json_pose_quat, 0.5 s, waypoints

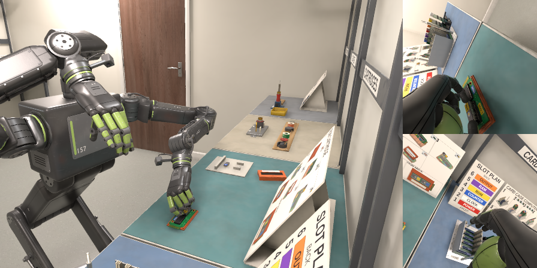R 401 -169 307, 0 0 -100, 100 0 0, 96, tips 15 -12 123, 21 106 124, 4 106 125, -13 107 122, -28 104 102. L 449 56 14, 46 6 -89, -16 99 -2, 20, tips 16 -22 107, 17 -70 108, 6 -45 63, -10 -43 56, -22 -41 51. Base. Camera 908 -569 538, -52 79 -33, 84 55 1
{"right": {"position": [0.401, -0.169, 0.307], "rotation": [0.000, -0.707, -0.707, 0.001], "gripper": 0.096, "thumb": [0.015, -0.012, 0.123], "index": [0.021, 0.106, 0.124], "middle": [0.004, 0.106, 0.125], "ring": [-0.013, 0.107, 0.122], "little": [-0.028, 0.104, 0.102]}, "left": {"position": [0.449, 0.056, 0.014], "rotation": [0.239, -0.079, 0.968, 0.010], "gripper": 0.020, "thumb": [0.016, -0.022, 0.107], "index": [0.017, -0.070, 0.108], "middle": [0.006, -0.045, 0.063], "ring": [-0.010, -0.043, 0.056], "little": [-0.022, -0.041, 0.051]}, "base": [0.000, 0.000, 0.000]}

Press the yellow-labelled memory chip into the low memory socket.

{"left": {"position": [0.444, 0.055, 0.016], "rotation": [0.254, -0.080, 0.964, 0.009], "gripper": 0.005, "thumb": [0.016, -0.026, 0.105], "index": [0.018, -0.064, 0.106], "middle": [0.006, -0.045, 0.062], "ring": [-0.010, -0.043, 0.055], "little": [-0.021, -0.041, 0.052]}}
